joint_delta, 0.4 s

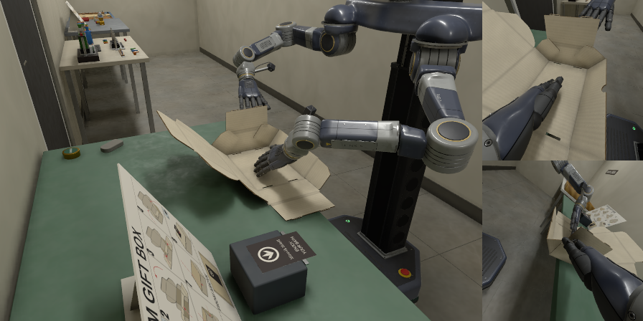R joints 78 87 -100 102 126 -57 -68, 405 -230 856, 3 12 -99, 24 96 13, 29, tips 56 104 75, 27 143 97, 5 153 103, -17 142 101, -40 122 85. L joints 48 69 -94 88 104 -63 -8, 423 78 803, -50 -22 -83, -61 78 16, 30, tips 56 -104 74, 27 -144 97, 4 -154 102, -18 -145 97, -40 -123 85. Torso joints 486. Base. Camera 900 875 1328, -33 -82 -48, -93 38 -2

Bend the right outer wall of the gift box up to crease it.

R515602588481563416551501t500500500i500500500m500501498r500502496l500500500 L429538506460529470558499t500500500i499500500m500501500r488530521l500500500 B500500500
